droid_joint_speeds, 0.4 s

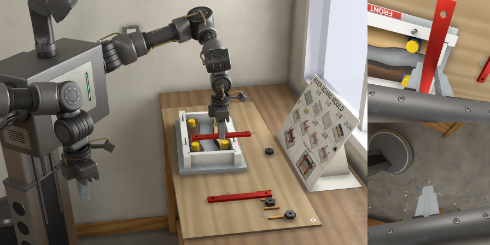R joints 131 43 -121 133 -70 21 -74, 404 -290 1136, 0 0 -100, 93 -36 0, 0. L joints 111 50 -122 111 -71 7 2, 480 375 1021, 1 0 -100, 56 -83 0, 24. Torso joints 813. Base. Camera 1200 -1096 1904, -46 77 -45, 87 50 -4

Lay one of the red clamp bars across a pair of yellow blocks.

[0.01, -0.01, 0.01, 0.01, 0.00, 0.00, 0.01, 1.00, 0.04, 0.06, -0.02, 0.00, -0.02, 0.03, -0.09, 1.00, -0.001, 0.000, 0.000, 0.000]
